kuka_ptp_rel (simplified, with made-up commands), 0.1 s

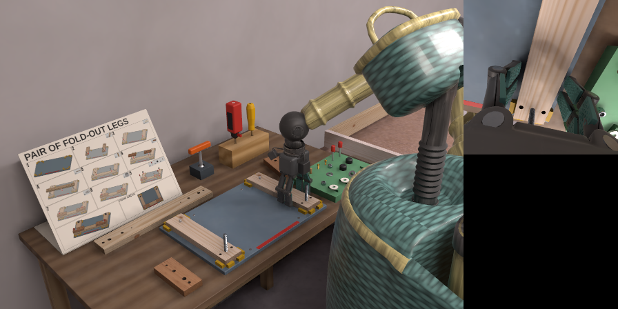R joints 128 39 44 120 108 61 52, 633 -167 32, 1 0 -100, 21 -98 0, 74. Torso joints 504. Camera -418 644 862, 77 -44 -46, -52 -85 -5

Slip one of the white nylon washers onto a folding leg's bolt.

PTP_REL {A1 0.73, A2 0.29, A3 0.32, A4 -0.16, A5 0.86, A6 0.81, A7 -0.62}
